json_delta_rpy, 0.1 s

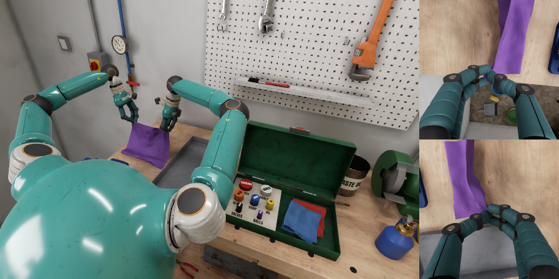R 543 92 142, 9 27 -96, 99 -13 6, 0, tips 0 -6 143, 12 5 145, -12 5 144. L 553 279 141, 5 -29 -96, -100 3 -6, 0, tips 0 3 142, 12 -5 144, -12 -5 145. Base. Camera -231 -333 665, 80 23 -55, 30 -95 5

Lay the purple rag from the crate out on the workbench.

{"right": {"position": {"x": 5.3, "y": -0.4, "z": -4.2}, "rotation": {"roll": -0.2, "pitch": -0.4, "yaw": -0.2}}, "left": {"position": {"x": 5.4, "y": -0.4, "z": -4.1}, "rotation": {"roll": -0.2, "pitch": -0.4, "yaw": 0.1}}}
